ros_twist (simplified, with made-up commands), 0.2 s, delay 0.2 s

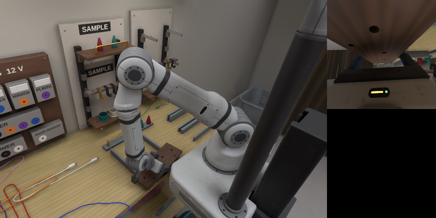R 299 118 39, 16 -69 -71, 97 23 0, 99. Base. Camera -169 586 793, 59 -59 -55, -67 -74 8

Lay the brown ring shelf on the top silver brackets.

twist: {linear: {x: 0.034, y: -0.032, z: 0.110}, angular: {x: 0.00, y: 0.00, z: 0.00}}
gripper: {position: 0.090}
cmd_vel: {linear: {x: 0.000, y: 0.000}, angular: {z: 0.00}}
